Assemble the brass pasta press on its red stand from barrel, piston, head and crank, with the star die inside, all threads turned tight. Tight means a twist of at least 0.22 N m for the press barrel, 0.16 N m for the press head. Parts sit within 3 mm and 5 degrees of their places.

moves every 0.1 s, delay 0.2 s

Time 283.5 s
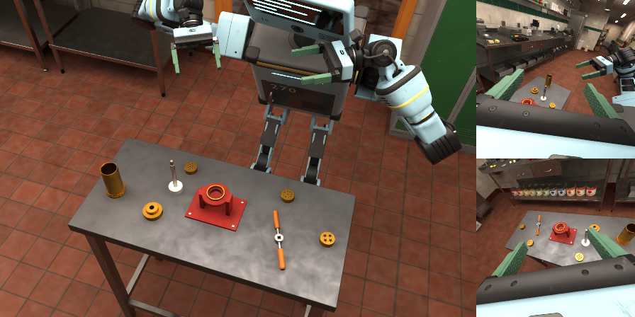C549 R474692508516551416401504484110e420702604 L540668482402512487487502599110e643714460

hold
R500498500 L500498500
R500493501e501493501 L500493501e502491502
R500486501e501486502 L501486502e504484503
R500479501499500500500e503478506 L501479502499500500500e503479504
R501475501e505471509 L500475501e502475504
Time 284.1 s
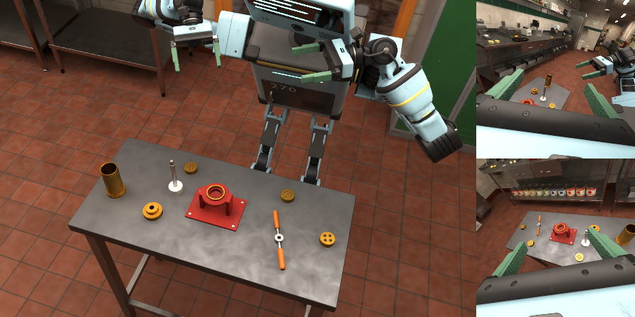C549 R474690508516551416401504484110e421700605 L540666482402512486487502599110e643713460

R501475501e505470508 L500475501e503475504
R500479500e504474506 L501478501e503479505
R500479500499500500500e503476506 L500480501e503480505
R500479501e503475506 L500479501499500500500e505479506
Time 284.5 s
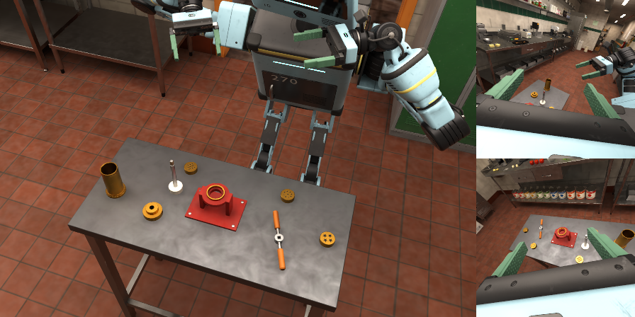C549 R474679508516551415401504483110e422689608 L541655483402512487487502599110e644702462

R500477501e504472507 L500477501e505477507
R500477501e504471508 L501477501e505478507
R500479501500500501500e504471508 L501479501500500501500e505479508
R500480501e505472509 L500480501e506480509
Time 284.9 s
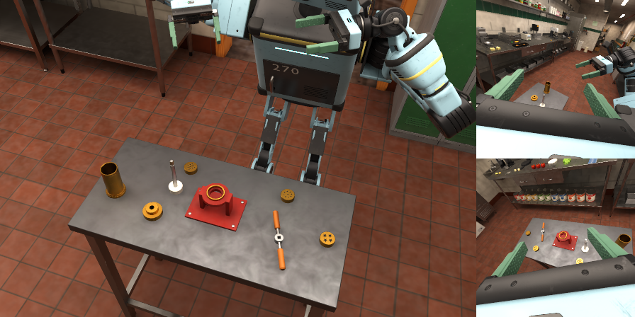C549 R474669509516550415401504483110e424677611 L541645484402511487487503599110e645692464

R500481501e505472510 L500482500e505480509
R500481500e506471510 L500482500e505481510
R500483500e506470510 L500483500e505482511
R499484499e507467511 L500483499e505482512
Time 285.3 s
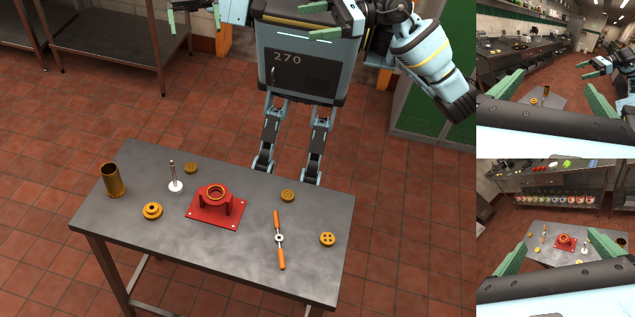C549 R474660509516550415401503483110e426664615 L541636484401511487487503599110e648683468

R499487498e508465512 L499487497501500499500e505485514
R499493497501501499500e508467510 L498494495e506490514
R498500496e505480504 L498501495502500500500e504498508
R499504497501500500500 L499505495e500503502
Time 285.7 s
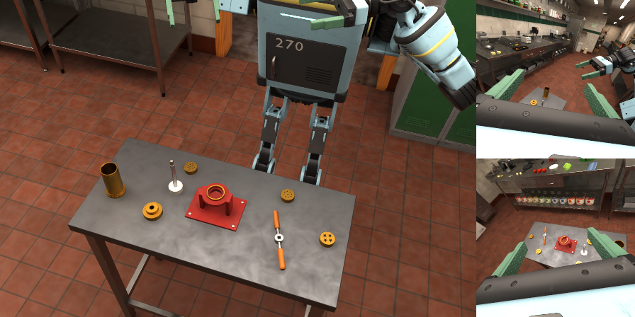C549 R474653509516550415401503483110e429649620 L541629483402511487487503599110e650675473

hold
R500496501 L500496502499500500500
R500498502500500500500
hold
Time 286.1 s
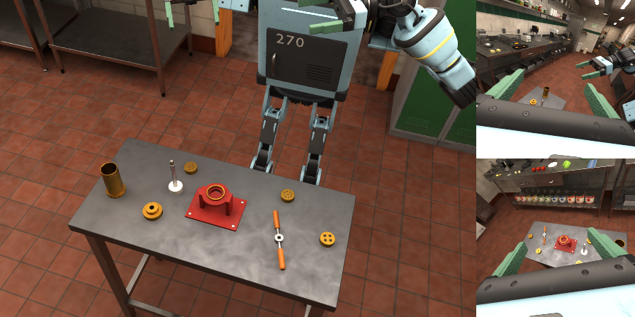C549 R474655507516551416401504484110e431644621 L540631481402512487487501599110e651675475

B500498501
B500494502
B500490504
B500485506
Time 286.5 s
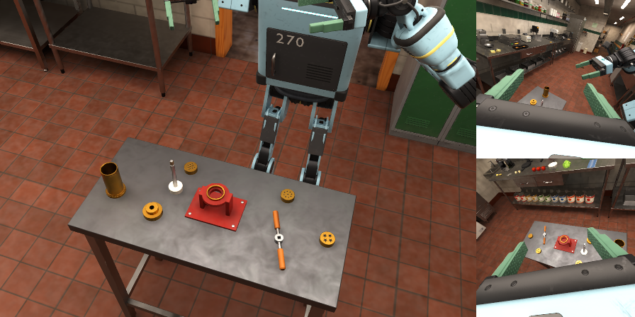C549 R474654507516552416401504483110e430644621 L540631482402512487487501599110e650675476

B500481508
B501477509
B501474510
L499499500 B501471511
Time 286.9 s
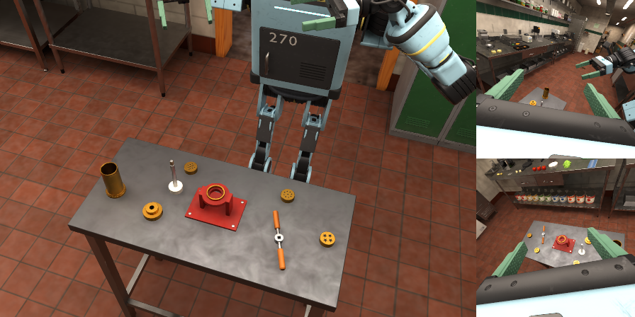C549 R468654508518551416402504481110e424644620 L535631484402512485485501599110e646675479

B501468513
B501466514
B500465514
B500464514
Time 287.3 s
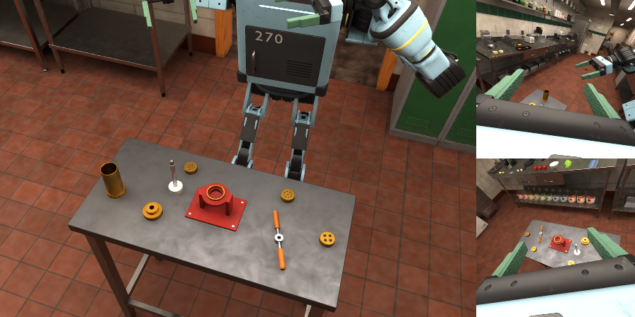C549 R458654508521551417403504478110e410644618 L526630486403512481481501598110e637675485

B501463515
B501463515
B501464515
B501465514
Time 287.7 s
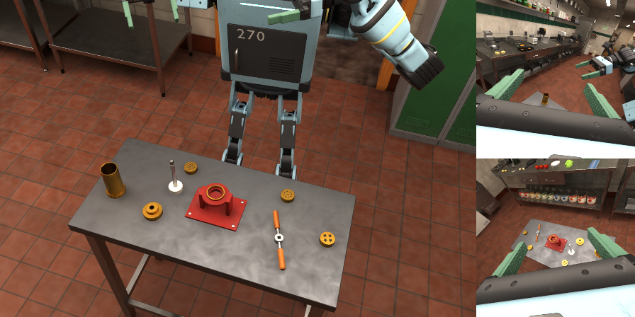C549 R446654508525551418404504473110e393644616 L514630489403512477477501597110e626675493

B501467513
B501469512
B501471512
B500474510
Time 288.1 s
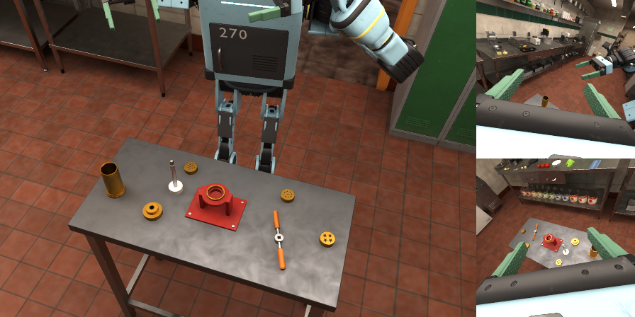C549 R434654507528551419405504469110e376644613 L503630491405512473473501596110e614675500

B500478509
B500482507
B500486506
B500490504
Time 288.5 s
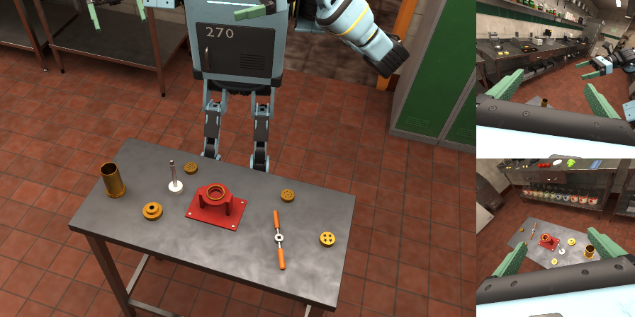C549 R425654506531551420406504466110e364644610 L495630492405512470470501595110e606675505

hold
hold
hold
L502500500
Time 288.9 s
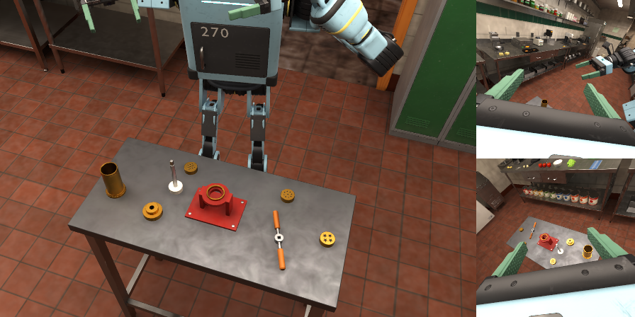C549 R422654506532551420406504466110e359644609 L492630493406512469469501595110e602675507

hold
hold
L506509494500498500500
L514519487500496500500
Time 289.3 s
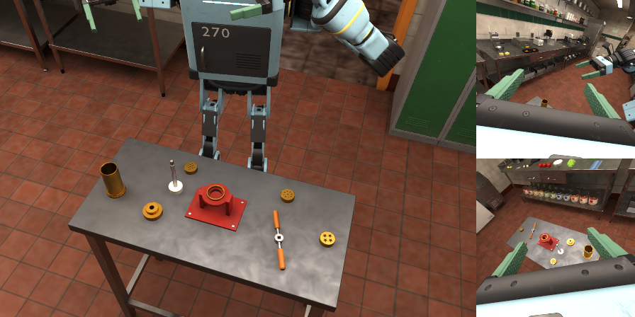C549 R423654506532551420406504466110e359644609 L493630493406512469469501595110e603675507

L521529481500492499500
L525535477501488498500
L527538475502488497500
L527539476502489496500
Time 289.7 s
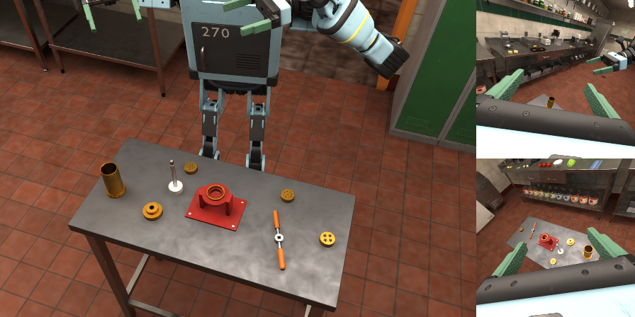C549 R423654506532551420406504466110e359644609 L500640486409513460460502592110e608680511

L528541476503489496500
L528541476503489495500
L527540476503489495500
L527541476504489495500
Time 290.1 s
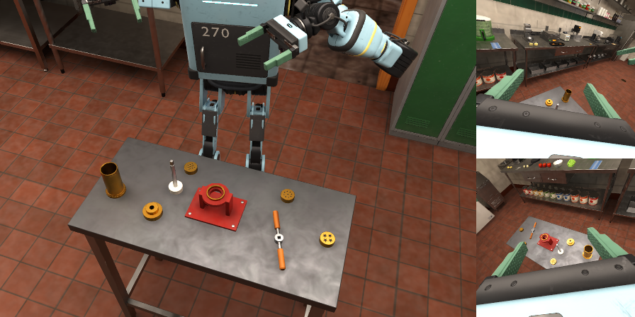C549 R423654506532551420406504466110e359644609 L512658476418520446445501583110e620687521

L527541476504490495500
L528540477504490496460
L527541477504489496500
L526542477504489496500
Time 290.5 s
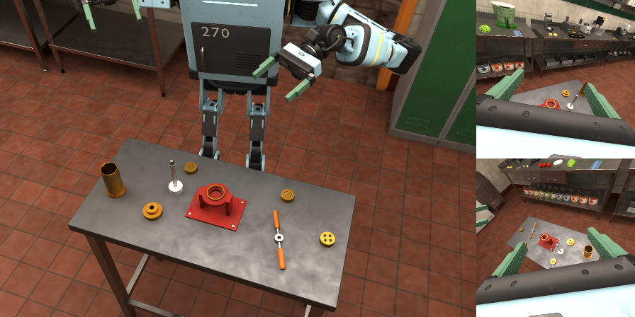C549 R423654506532551420406504466110e359644609 L525676465429528435433501574110e627690530

L526542477505490496500
L526542478505490496500
L526543479505490496500
L526543479505490497500
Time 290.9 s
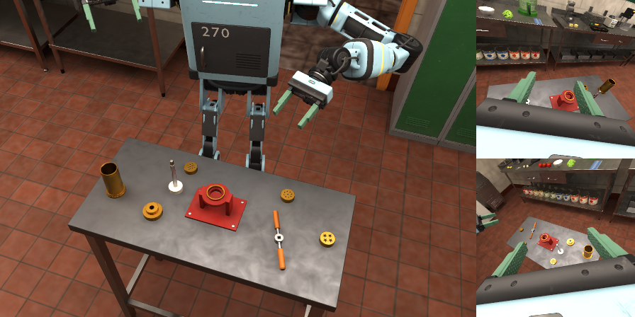C549 R423654506532551420406504466110e359644609 L537695456442537427422501562070e630694536

L525543479505489497500
L524543479505489497500
L524543479505490497500
L524543480505490497500
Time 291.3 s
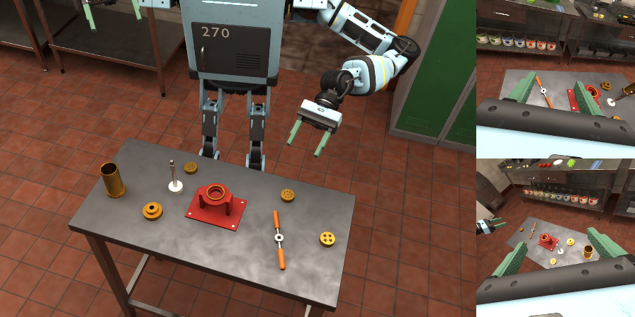C549 R423654506532551420406504466110e359644609 L548714447456545422413500549070e630698539

L524544480505489498500
L524544480505489498500
L522544481505490498500
L521545481505490499500
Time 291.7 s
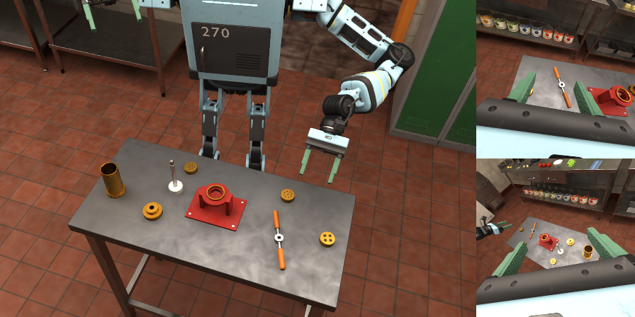C549 R423654506532551420406504466110e359644609 L559733438470553420406500535070e628704538

L520545480504490499500
L518543480502490499500
L513538483501493499500
L509533486501496500500e484518496
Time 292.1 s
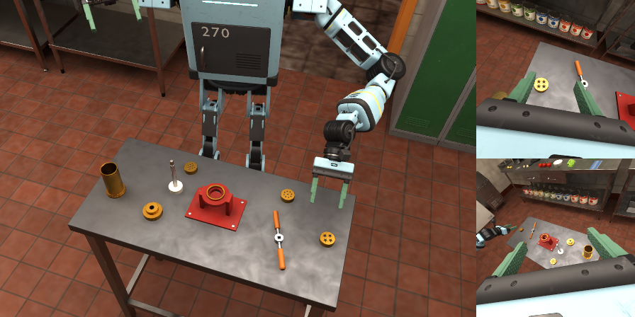C549 R423654506532551420406504466110e359644609 L569753429483559421402500521070e622711536

L505525489
L502518492500499500500
L501508495
hold
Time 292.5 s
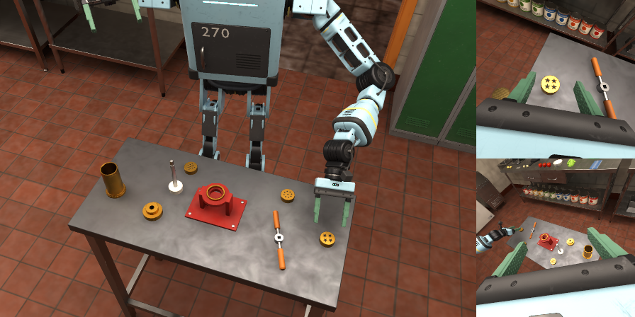C549 R423654506532551420406504466110e359644609 L572767423488560421401500515070e615719534

hold
hold
L500508495
L499516491
L499520490
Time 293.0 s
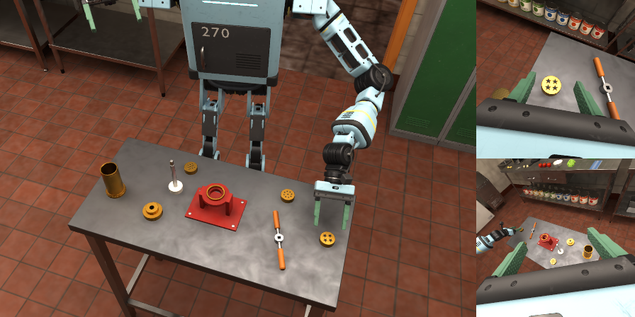C549 R423654506532551420406504466110e359644609 L572768423488559420401500515070e614720533

L500519492
L499516496
L500511499
L500506500
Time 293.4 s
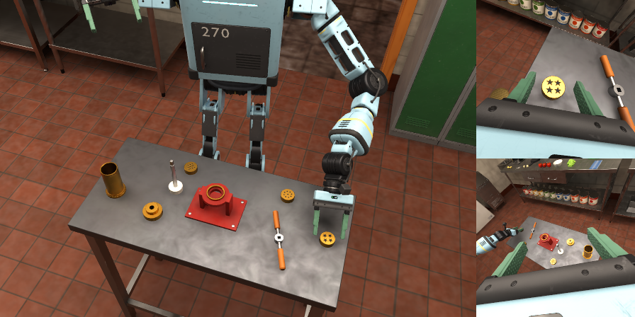C549 R423654506532551420406504466110e359644609 L572776419488559421401500515070e609722530

hold
hold
L500500500500500500460
L500500500500500500460
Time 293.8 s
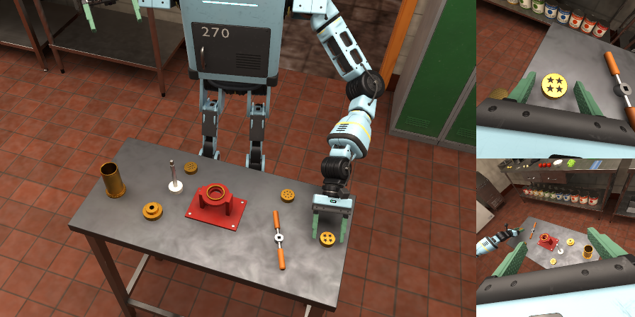C549 R423654506532551420406504466110e359644609 L572779418488559420401500515070e607724530

L500500500500500500460
L500500500500500500460
L500500500500500500490
L500500500500500500490
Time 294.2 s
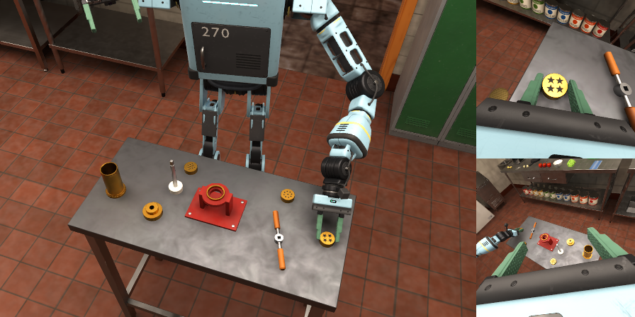C549 R423654506532551420406504466110e359644609 L572779418488559420401500515045e607724530

L500500500500500500490
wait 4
L500489500
L498478501500502500500
L490472503500504500500
L480474507500505500500
L467476511500506500500
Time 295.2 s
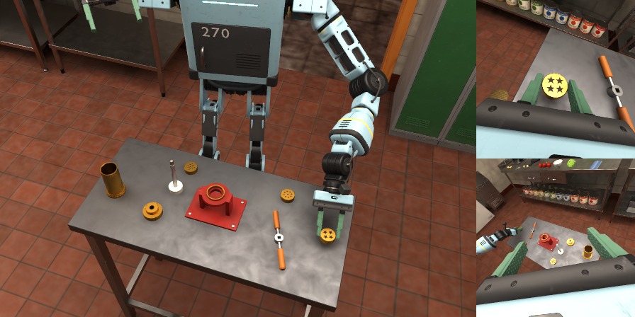C549 R423654506532551420406504466110e359644609 L571773419487559421401500517045e609721530

L458478515500507500500
L453480517499507500500
L452482517499506500500e489507496
L451484517500506500500e486508494
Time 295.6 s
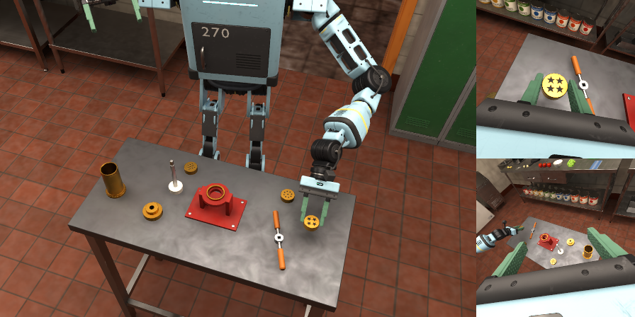C549 R423654506532551420406504466110e359644609 L556763424479560422403500526045e611719529

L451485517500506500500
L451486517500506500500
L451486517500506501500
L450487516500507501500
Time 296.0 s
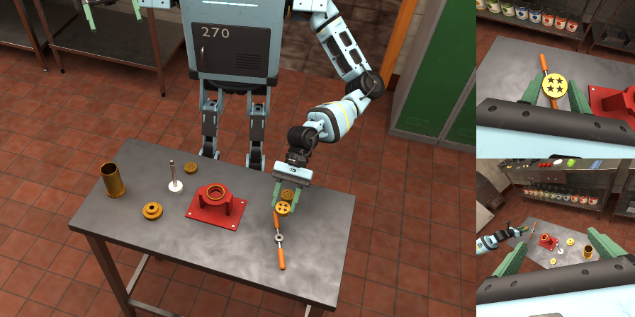C549 R423654506532551420406504466110e359644609 L534756431473559424406501535045e606721526

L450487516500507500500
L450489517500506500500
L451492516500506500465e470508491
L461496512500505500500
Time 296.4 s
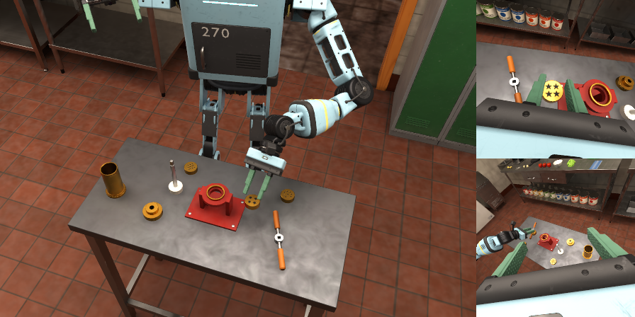C549 R423654506532551420406504466110e359644609 L512750438465559427410500544035e596723521

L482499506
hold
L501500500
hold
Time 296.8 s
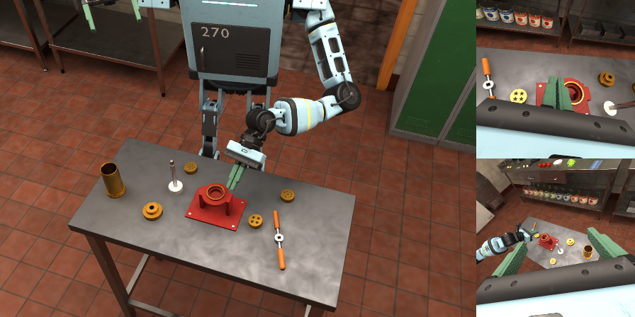C549 R423654506532551420406504466110e359644609 L499749442461559429413500549000e587726518

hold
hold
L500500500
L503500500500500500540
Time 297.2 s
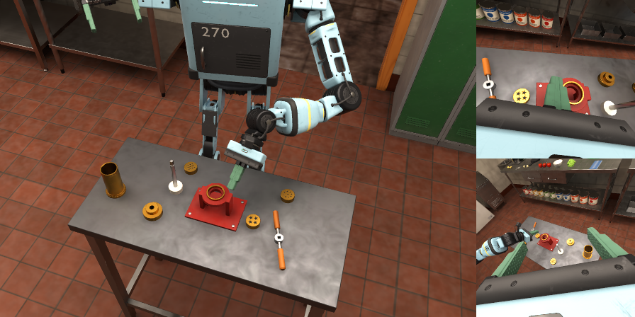C549 R423654506532551420406504466110e359644609 L499749442461559429413500549000e587726518

L514503498500499500540
L527507496501498499540
L536517496502498499540
L538527495502498499534
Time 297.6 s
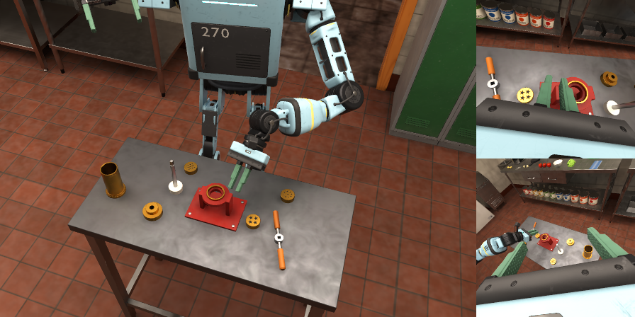C549 R423654506532551420406504466110e359644609 L503750442462559429412500548022e589725519

L530534494502498499500
L517533493501498499500
L506527493501498499500
L500519494
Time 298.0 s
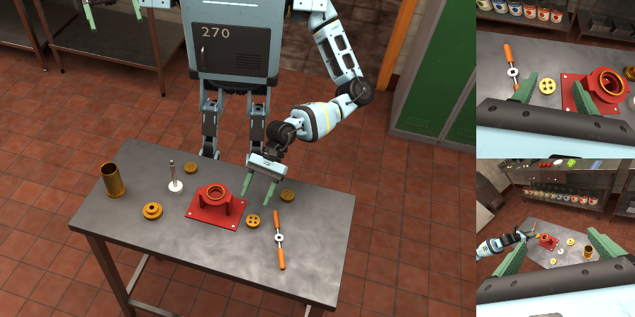C549 R423654506532551420406504466110e359644609 L517762439465562430411500545063e598725524

L500510497
hold
hold
hold
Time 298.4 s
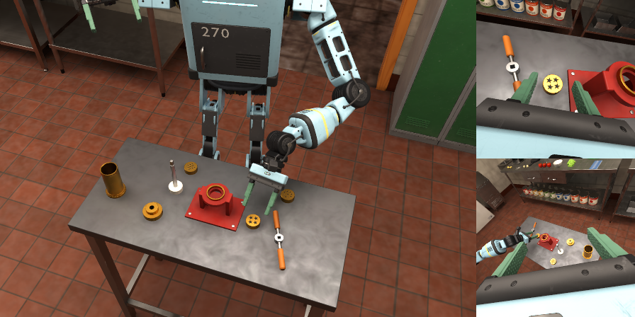C549 R423654506532551420406504466110e359644609 L518769437466563430410501544063e596727524

L497507495
L495515491
L495519491
L496519492
L498515496
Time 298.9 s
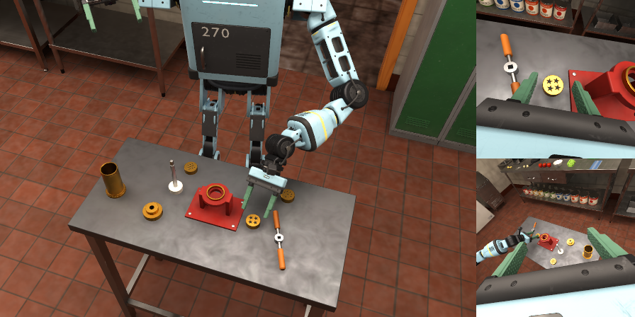C549 R423654506532551420406504466110e359644609 L517772435466563430410501544063e593728524

L499510499
L500505500
hold
L500500499
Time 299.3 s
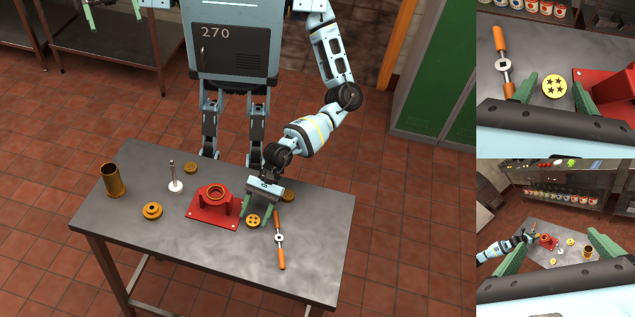C549 R423654506532551420406504466110e359644609 L516779433466563430410501544063e590730523

L500500500500500500460
L500500500500500500460
L500500500500500500460
L500500500500500500460
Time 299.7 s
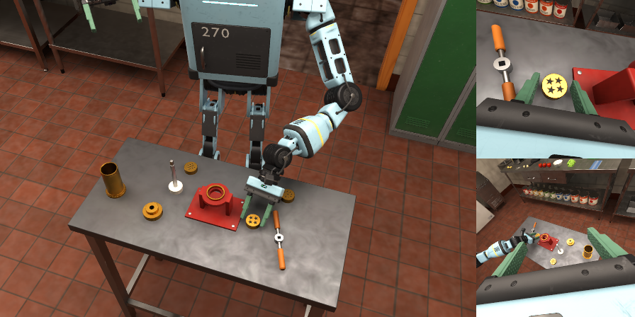C549 R423654506532551420406504466110e359644609 L516779433466563430410501544049e589730524

L500500500500500500490
L500500500500500500490
L500500500500500500490
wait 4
L500489500e503499500
L500475500500501500500e507494498
L497462501500502500500
L494455503500503501500
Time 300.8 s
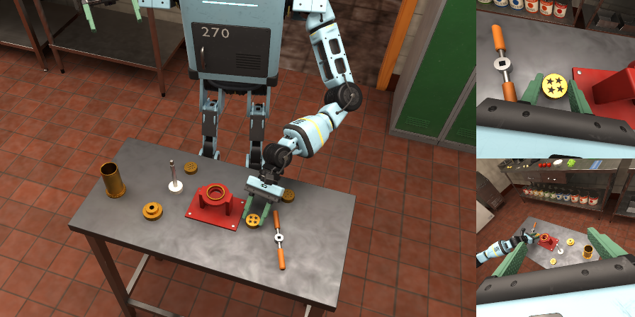C549 R423654506532551420406504466110e359644609 L516777433466563430410501544045e590730524

L488455508500504501500
L482457512500504500500
L471465516500504500500
L463475517500503500500
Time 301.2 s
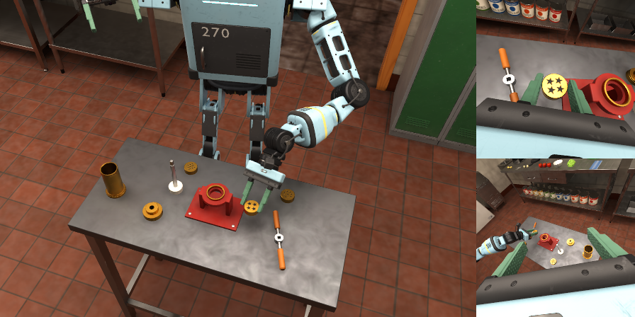C549 R423654506532551420406504466110e359644609 L513759435463563431412500548045e594724520

L459488517500503500500
L460499515499503500500
L467507512499503501500e475511500
L476511509
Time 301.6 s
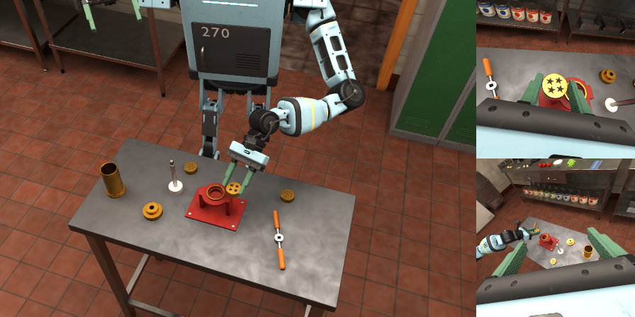C549 R423654506532551420406504466110e359644609 L498748442460563434415500552045e587722515

L487511505500501500500
L494509502
L499505500
hold
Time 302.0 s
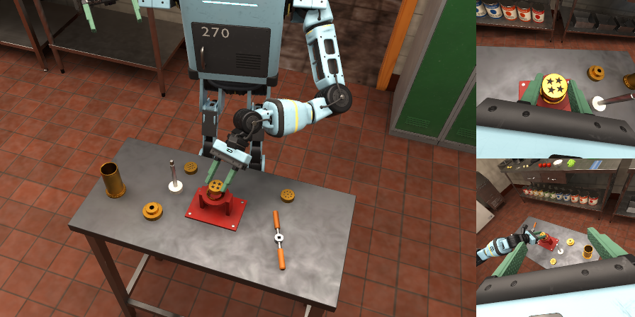C549 R423654506532551420406504466110e359644609 L487752446458562434416500554045e579726516

hold
hold
L500501501
L500503501499500501500
L500504500
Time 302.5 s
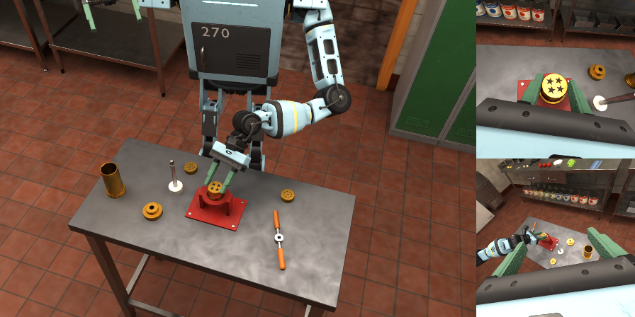C549 R423654506532551420406504466110e359644609 L486754446457562434416500555045e578726516

L500504500
L499504500
L500505500
L500505500
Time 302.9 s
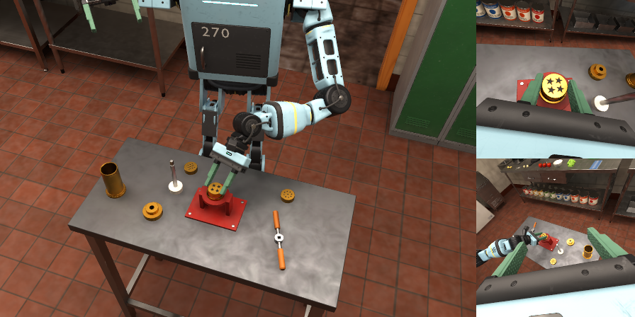C549 R423654506532551420406504466110e359644609 L486755446457562434416500555045e578727517

L500505501
L500503500
hold
hold
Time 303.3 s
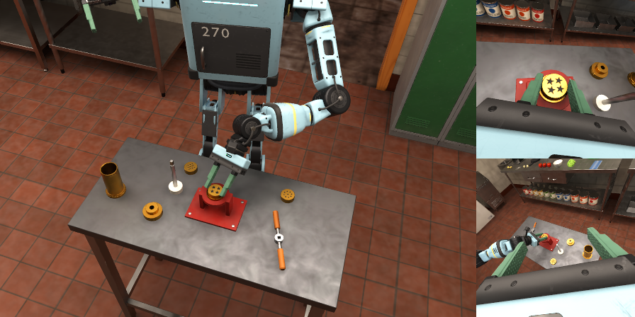C549 R423654506532551420406504466110e359644609 L486758446457562434416500555045e578728517

L500501500500500500521
hold
hold
L500500500
hold
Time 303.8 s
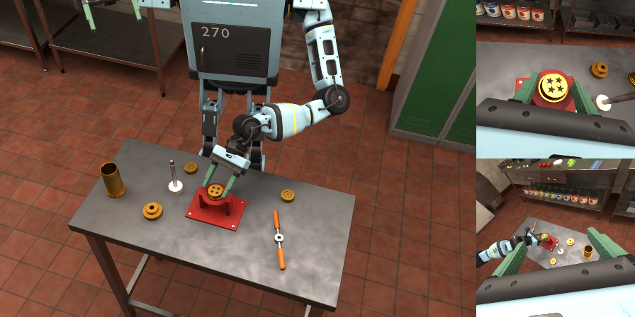C549 R423654506532551420406504466110e359644609 L486758446457562434416500555066e578728517

hold
R490508498500498500500 L503488504500499500500
R480518495501496500500 L507477507
R474527492504492502500 L515473508501498499500
R473532491507489504500e491537487 L523474508501497499500
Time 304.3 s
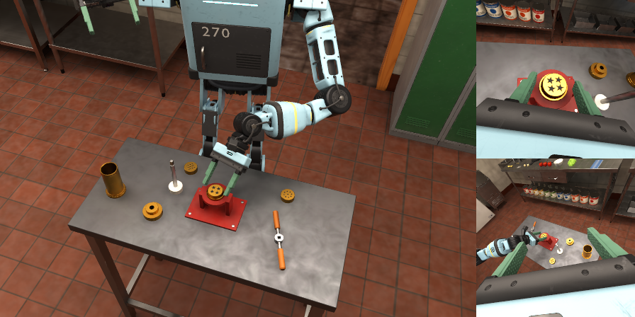C549 R420657505533552421407504464110e358648608 L487754447457561433416500554066e579728517

R473535490509489505500e495532485 L534478507501497499500
R473536491511489507500e495542470 L544480507502496499500
R473538490513489509500e497545463 L549482506502496499500
R472542489514490510500e501539462 L550490506502497499500
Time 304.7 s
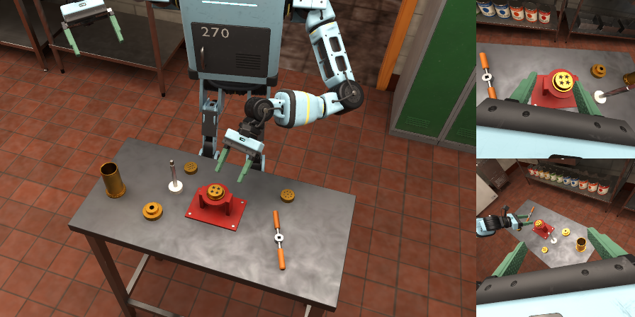C549 R408670501542561433414504450110e353666601 L499743451461563432414501550066e588724517

R474537488512491511500 L551489505502497499500
R477540487513491511470 L553493507502496499500
R482541484512490511500 L552494507502496499500
R487542481511490511500 L551497507502497499500
